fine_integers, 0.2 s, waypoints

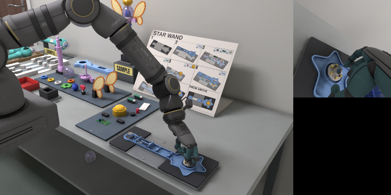R 359 -418 22, 1 0 -100, -46 -89 0, 27, tips 13 12 91, 13 66 91, 5 36 62. Base. Camera -223 -732 527, 71 56 -43, 62 -79 0
35862,-41834,2231,-30535,7374,-85,2681,1329,1202,9082,1312,6649,9140,511,3636,6177,0,0,0

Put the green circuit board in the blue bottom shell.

36175,-37027,3209,-29974,9388,-84,2160,1328,1555,9033,1312,6381,9091,513,3640,6170,-1,12,0
